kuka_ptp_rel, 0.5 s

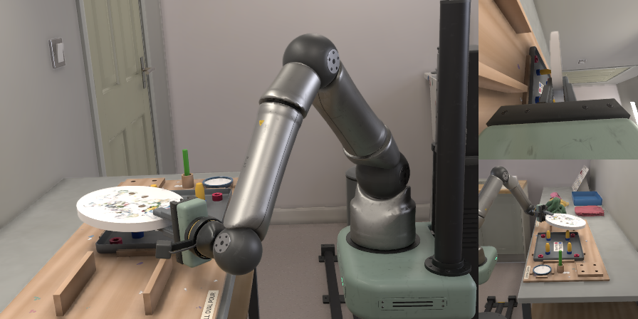R joints -54 38 4 104 -81 98 53, 481 271 933, 70 -71 -3, 2 -2 100, 17. Torso joints 374. Base. Camera 226 1272 1317, 10 -96 -26, -99 -8 -7

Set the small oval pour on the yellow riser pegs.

PTP_REL {A1 2.68, A2 4.51, A3 -7.34, A4 -8.67, A5 11.81, A6 5.24, A7 -3.03}
GRIP(0.2)
